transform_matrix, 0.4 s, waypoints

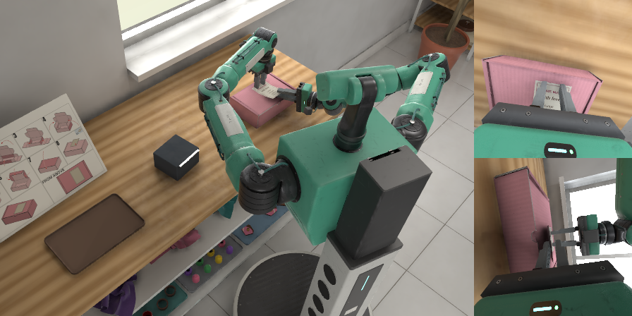R 595 -138 92, 77 62 -14, 11 9 99, 12. L 690 -96 82, 1 0 -100, 35 -94 0, 26. Base. Camera -606 701 1293, 59 -33 -74, -43 -90 5
right matrix: -0.629 0.108 0.770 0.595 0.777 0.088 0.623 -0.138 0.000 0.990 -0.139 0.092; gripper: 0.012
left matrix: 0.937 0.349 0.012 0.690 0.349 -0.937 0.001 -0.096 0.011 0.004 -1.000 0.082; gripper: 0.026
base: 0.000 0.000 0.000

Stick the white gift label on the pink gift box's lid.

right matrix: -0.638 0.110 0.762 0.566 0.770 0.088 0.632 -0.162 0.002 0.990 -0.141 0.090; gripper: 0.052
left matrix: 0.933 0.359 0.008 0.690 0.359 -0.933 0.002 -0.096 0.008 0.001 -1.000 0.077
